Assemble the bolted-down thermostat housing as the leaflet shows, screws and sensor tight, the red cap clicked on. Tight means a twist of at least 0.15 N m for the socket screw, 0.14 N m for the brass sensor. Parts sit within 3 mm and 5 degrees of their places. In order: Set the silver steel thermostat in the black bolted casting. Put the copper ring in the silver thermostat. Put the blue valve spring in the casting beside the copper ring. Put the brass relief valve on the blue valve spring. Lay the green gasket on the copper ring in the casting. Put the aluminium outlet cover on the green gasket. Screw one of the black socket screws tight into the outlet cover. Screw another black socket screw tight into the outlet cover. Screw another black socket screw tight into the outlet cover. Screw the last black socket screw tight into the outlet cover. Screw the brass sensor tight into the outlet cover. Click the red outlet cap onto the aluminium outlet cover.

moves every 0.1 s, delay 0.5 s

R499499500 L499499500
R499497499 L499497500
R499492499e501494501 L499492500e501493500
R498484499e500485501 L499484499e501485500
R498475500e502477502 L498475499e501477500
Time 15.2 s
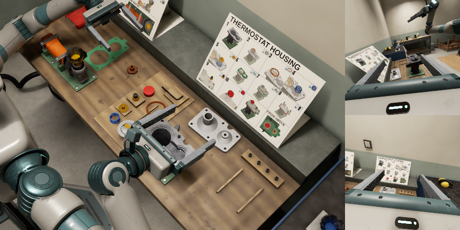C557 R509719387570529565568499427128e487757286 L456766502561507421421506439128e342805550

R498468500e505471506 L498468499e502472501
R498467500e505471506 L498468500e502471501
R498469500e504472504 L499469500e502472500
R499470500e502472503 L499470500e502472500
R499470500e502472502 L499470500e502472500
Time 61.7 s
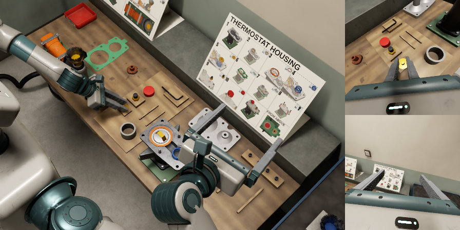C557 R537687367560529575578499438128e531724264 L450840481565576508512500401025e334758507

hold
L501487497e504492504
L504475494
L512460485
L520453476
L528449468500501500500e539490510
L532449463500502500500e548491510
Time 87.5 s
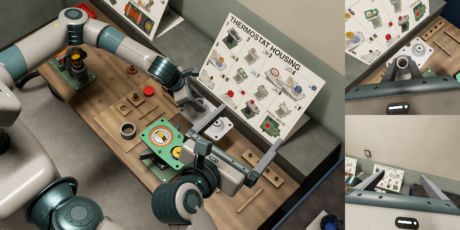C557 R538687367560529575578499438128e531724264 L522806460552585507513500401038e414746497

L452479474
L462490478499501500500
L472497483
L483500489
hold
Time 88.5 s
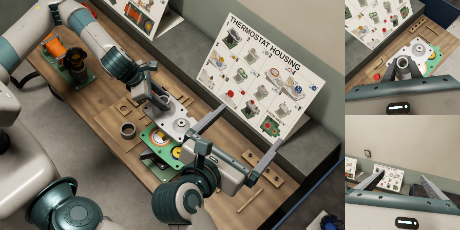C557 R538687367560529575578499438128e531724265 L492783445552585505509501400038e402732506

L497501489499500499500
L496504479e513506493
L495508467e522507489
L496510462499499499500e527508486
L495511462e528512483
L496510465e525512485
L496510475499500499500
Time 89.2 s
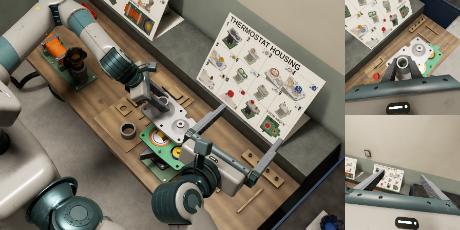C557 R538687367560529575578499438128e531724265 L491784444552585505509500400038e402732506

L496511485
L497511494
L498510498
L498510499
L498508499
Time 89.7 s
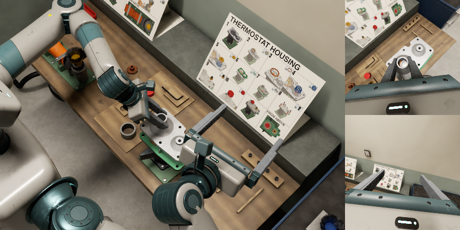C557 R538687367560529575578499438128e531724264 L490789429553585505510500401038e413737499

L498505499
hold
hold
hold
L499500500500500499516
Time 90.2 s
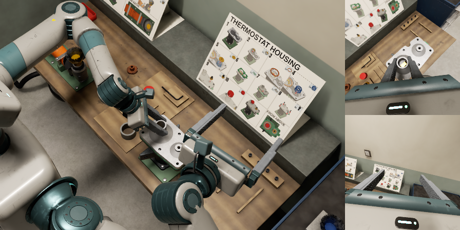C557 R538687367560529575578499438128e532724265 L490793428553585505510500401038e414740499

hold
hold
L498500500
R499504503499498500500e493501492 L498495500
R500512508498495501500e492508489 L498486500
R501522512496491502500e499523501 L498477501
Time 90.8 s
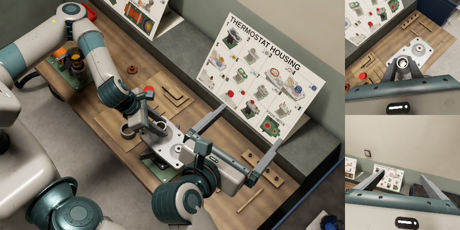C557 R538687367560529575578499438128e531724265 L490795428553585505510500401052e414741498

R502535518494486504500e510546523 L493470508
R505549525491480505492e514564537 L488467519
R507560530488475506500 L480476535500498500500
R507565532486472506479 L474489548500495499500e449491526
R505565531485471505500 L468504556500492498500e439502526
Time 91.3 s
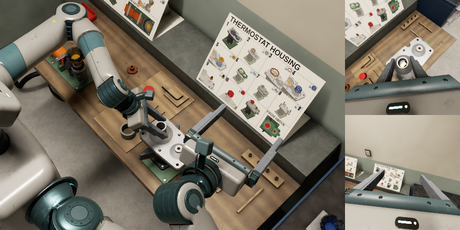C557 R538689368557530576580499440128e530726262 L490793428553584505510500401054e414740499

R503565529485470504487 L466513560500489498500e435509523
R504564527484470503500 L467519561500487497500e434515519
R505563526484469501488 L469522562501485497500e438516514
R506562525484469500500 L470524562501485497500
R506560524484469498488 L471525562501484497500
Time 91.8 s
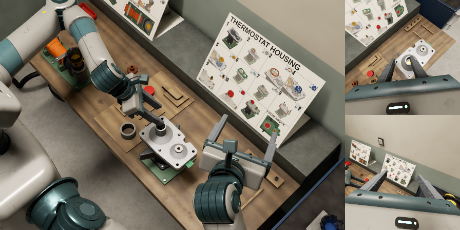C557 R541707377534543584593499463107e534746273 L485784436554584506512500401054e405734504

R506558523484469496500 L471526562502484496500
R505557522484469495488e512500543 L470527562502484496500e444516501
R506557521485469493500e513493540 L470528561502485497500e447513499
R508557520485470492488e513484535 L471528561502485497500e451510498
R509557520486470491500e514478533 L474527556502487497500e458510496
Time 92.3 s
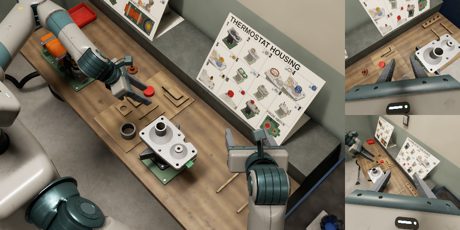C557 R544733388497562579600499505082e535758283 L474791461555582516529499404054e380739513

R511556519487470490488e513478537 L478525549502489497500e465509496
R512556519488470489500e512478539 L483521538502492498500
R513557519489470488490e510481543 L487518526501495499500
R514557520490470486500e506489545 L492512515
R514558520491469485500e505489548 L495507507
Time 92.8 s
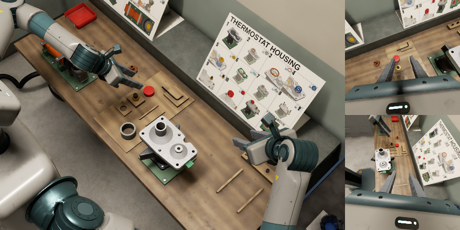C557 R547759398470579553587500550046e541756301 L462803488553579530550499413054e353745514

R515558521492469484500e502494548
R517559522493469484500
R518560523495470484500
R518561525496469483500
R519563526498470483500
